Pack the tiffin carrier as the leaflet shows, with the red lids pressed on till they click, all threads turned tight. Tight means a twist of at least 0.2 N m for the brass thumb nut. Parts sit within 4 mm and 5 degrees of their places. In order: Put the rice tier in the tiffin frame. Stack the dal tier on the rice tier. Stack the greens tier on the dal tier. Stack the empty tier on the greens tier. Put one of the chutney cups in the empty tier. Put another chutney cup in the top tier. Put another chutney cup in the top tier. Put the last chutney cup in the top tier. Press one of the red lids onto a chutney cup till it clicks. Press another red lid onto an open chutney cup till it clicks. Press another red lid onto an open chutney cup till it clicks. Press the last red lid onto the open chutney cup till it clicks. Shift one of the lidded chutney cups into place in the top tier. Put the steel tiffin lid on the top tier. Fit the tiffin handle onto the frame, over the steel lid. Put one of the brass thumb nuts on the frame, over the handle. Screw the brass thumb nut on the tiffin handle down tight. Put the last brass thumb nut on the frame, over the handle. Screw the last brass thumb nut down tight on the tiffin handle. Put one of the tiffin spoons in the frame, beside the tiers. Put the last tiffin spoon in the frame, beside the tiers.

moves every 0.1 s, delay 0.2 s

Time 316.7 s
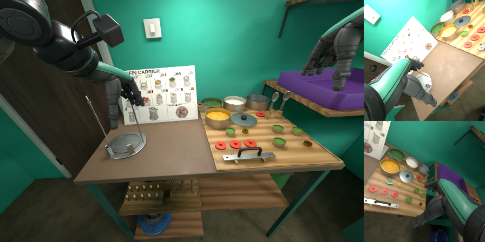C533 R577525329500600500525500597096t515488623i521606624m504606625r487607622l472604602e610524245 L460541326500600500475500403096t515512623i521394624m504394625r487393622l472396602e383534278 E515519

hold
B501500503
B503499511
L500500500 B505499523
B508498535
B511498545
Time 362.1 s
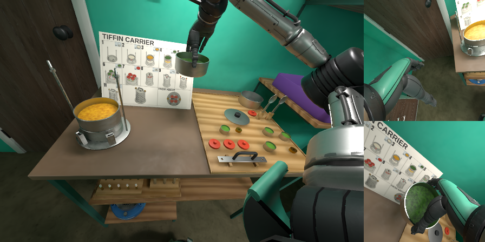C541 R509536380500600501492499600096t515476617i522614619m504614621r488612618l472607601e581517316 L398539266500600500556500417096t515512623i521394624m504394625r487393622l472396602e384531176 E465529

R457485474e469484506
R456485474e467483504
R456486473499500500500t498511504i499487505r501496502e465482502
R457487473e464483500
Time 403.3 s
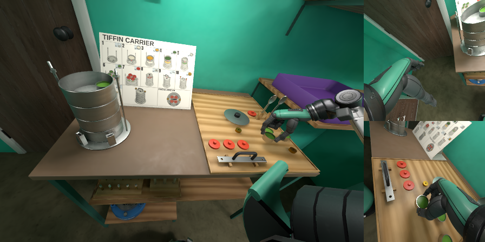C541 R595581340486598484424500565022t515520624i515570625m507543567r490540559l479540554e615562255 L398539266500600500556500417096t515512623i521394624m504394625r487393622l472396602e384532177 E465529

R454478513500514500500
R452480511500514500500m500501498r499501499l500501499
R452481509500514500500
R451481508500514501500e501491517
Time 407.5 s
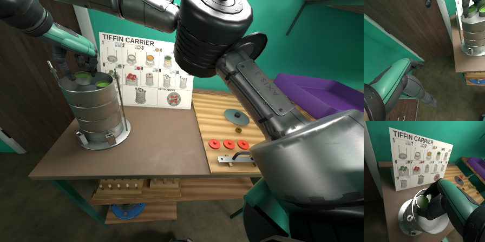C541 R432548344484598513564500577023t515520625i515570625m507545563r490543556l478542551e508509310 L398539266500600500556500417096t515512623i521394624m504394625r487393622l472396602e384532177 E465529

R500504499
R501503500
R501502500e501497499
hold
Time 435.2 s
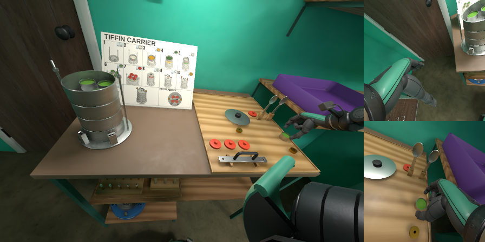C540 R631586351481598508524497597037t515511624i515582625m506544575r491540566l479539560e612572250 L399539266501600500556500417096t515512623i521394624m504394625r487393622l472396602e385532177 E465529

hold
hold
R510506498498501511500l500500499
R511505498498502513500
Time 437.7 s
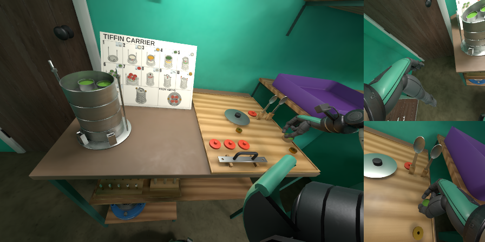C541 R628586353476597507524499597003t516533623i517559623m506544569r491540562l480540556e612572251 L398539266500600500556500417096t515512623i521394624m504394625r487393622l472396602e385532177 E465529

R459468512499491504500i500496499m500500497l500500498e504490519
R470480506499494502500t499493502i499507502m501500500r500500499l500500499
R488493501t499497503i499504503m500500508r499500507l500499505
R499500499t499498502
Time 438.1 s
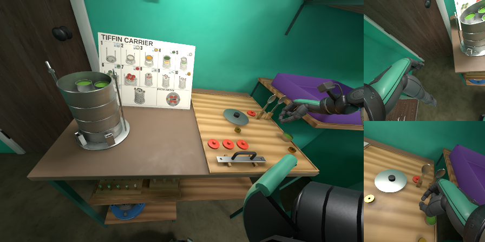C541 R616575358471596504515501599000t516537622i517555623m506544566r491540559l479540554e613568258 L398539267500600500556500417096t515512623i521394624m504394625r487393622l472396602e384532177 E465529

Rt500503501i500498501
Rt500506500i501495500
Ri501494500
Rt500505500i501494500
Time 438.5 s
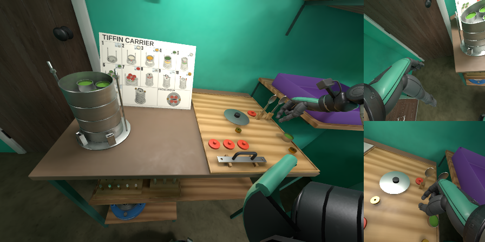C541 R615574358470595503514501599001t515535625i516558626m506543574r490540566l479539559e613568259 L398539266500600500556500417096t515512623i521394624m504394625r487393622l472396602e384532177 E465529

R502500499t500497500i500502500
R513502494500502499500t500490500i499510500
R525504489500505498500t499484500i498517500
R534507485500506498500t500482500i499519500
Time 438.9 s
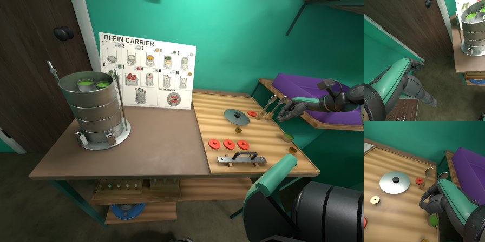C541 R616574357471596503514501599000t515538625i517555626m506544574r490540566l479539559e613568259 L398539266500600500556500417096t515512623i521394624m504394625r487393622l472396602e384532177 E465529

R537511484501506498500t500481500i499519500e498505488
R530515487501506498500e496508490
R518517492500504498500
R511515495499503499500
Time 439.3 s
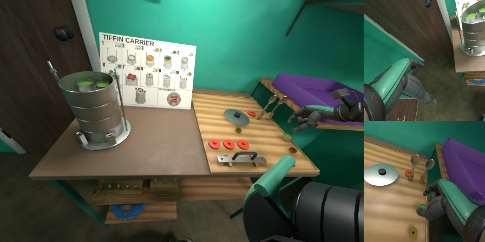C541 R630578351473596506523500597029t515517625i515578626m506544574r490540566l479539559e613569255 L398539266500600500556500417096t515512623i521394624m504394625r487393622l472396602e384532177 E465529

R509514497l499500501
hold
R509511498
Rl499501502
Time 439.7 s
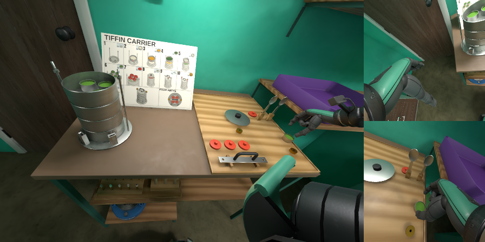C540 R632580351480598507524498597036t515512625i515582626m506544574r490540566l480538559e613570252 L398539267501600500556499417096t515512623i521394624m504394625r487393622l472396602e385532177 E465529

Rl498501502
hold
hold
R513521496r501500500
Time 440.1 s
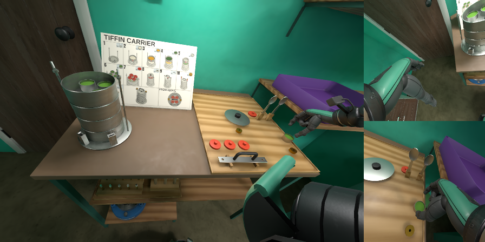C540 R632581351481598507524498597036t515511625i515582626m506544574r490540566l479539559e613570252 L398539267501600500556499417096t515512623i521394624m504394625r487393622l472396602e385532177 E465529

R515533493
R516541493l498501502
R516542496l497501502
R517536497
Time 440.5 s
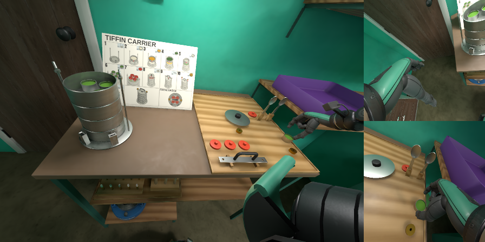C540 R633584351484598509523495597036t515511625i515582626m506544574r491540566l480539559e613572251 L399540267501600500556499417096t515512623i521394624m504394625r487393622l472396602e386532178 E465529

R508506503500500501500r499500500 B500500500
hold
hold
R507499499499501509500
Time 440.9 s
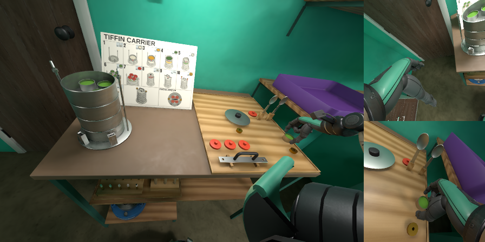C541 R632589350494599509522492597036t515511625i515582626m506544574r490540566l477540561e610573245 L398539266500600500556499417096t515512623i521394624m504394625r488393622l472396602e384532176 E465529

Rl501500500
R505499500
R498497499
R491493498500502505500
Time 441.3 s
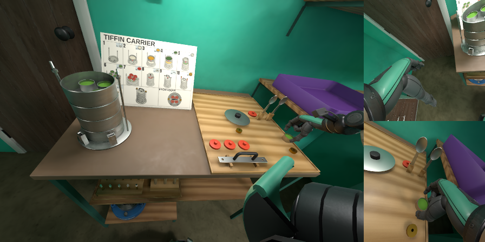C541 R632588350491599509522493597036t515511625i515582626m506544574r490540567l478540561e611573247 L398539267500600500556500417096t515512623i521394624m504394625r487393622l472396602e385532177 E465529

R488491498500506505500l500500499
R489492499500511504500l501500499e498503500
R492494499500515503500e498503500 L499501500
R495496500500516503500l501499499e498503499
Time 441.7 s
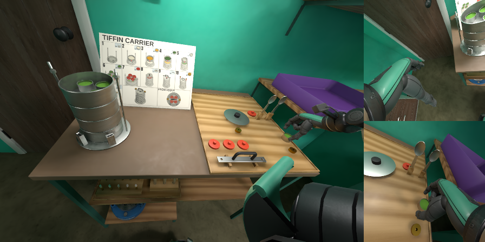C541 R628586350487599510529494596036t515511625i515582626m506544574r490540567l478540561e610573246 L398539267500600500556500417096t515512623i521394624m504394625r487393622l472396602e384532177 E465529

R498497500500517503500e499502500
R499497499500518502500
R499497499500518502500
R499497499500517502500
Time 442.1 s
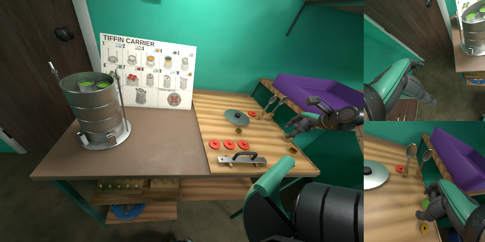C541 R626584349486598514555496583036t515511625i515582626m506544574r490540566l479539560e609574245 L398539267500600500556500417096t515512623i521394624m504394625r487393622l472396602e384532177 E465529

R499498500500517502500
R500498499499518502500e500501507
R501498499499518502500
R501498500500517502500
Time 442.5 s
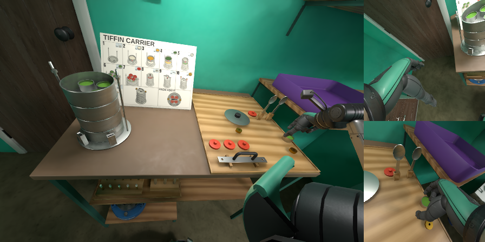C541 R626583349487598518573498569036t515511625i515582626m506544574r490540566l479539560e609574246 L398539267500600500556500417096t515512623i521394624m504394625r487393622l472396602e384532177 E465529

R502499499500517502500e505492505
R502499499500517502500e508487504
R503499499500518502500
R504499500500518502500
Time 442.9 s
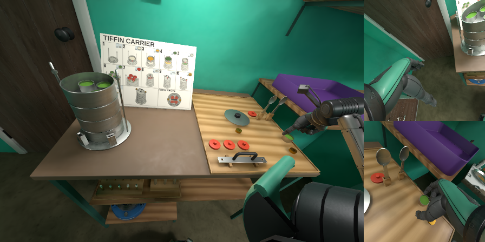C541 R626583349489597521588500547036t515511625i515582626m506544574r490540566l479539560e610573249 L398539267500600500556500417096t515512623i521394624m504394625r487393622l472396602e384532177 E465529

R504499500500517503500e505490509
R505500499499517503500e507486508
R506501499499517502500e506488507
R507501500500516501500e504491508
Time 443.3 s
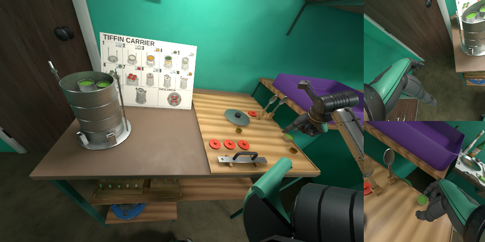C541 R628582349491597524597504523036t515511625i515582626m506544574r490540566l479539560e613569252 L398539267500600500556500417096t515512623i521394624m504394625r487393622l472396602e384532177 E465529

R507501500500513501500e504490505
R505502499500509501500e504490503
R503501499500505501500
R502500500
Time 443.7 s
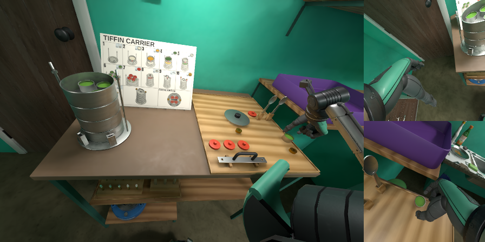C541 R631583349494597525600506501036t515511625i515582626m506544574r490540566l479539560e615564255 L398539267500600500556500417096t515512623i521394624m504394625r487393622l472396602e384532177 E465529

hold
hold
hold
R503509501
R506518502
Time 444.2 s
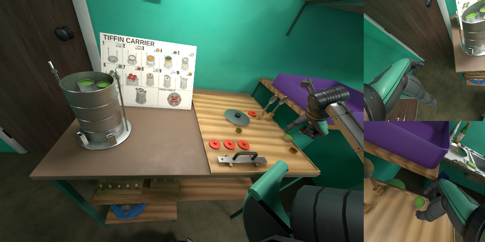C541 R632583349494597525600507498036t515511625i515582626m506544574r490540566l479539560e615562256 L398539267500600500556500417096t515512623i521394624m504394625r487393622l472396602e384532177 E465529

R505520501
R502516500
R500510500
R499504500
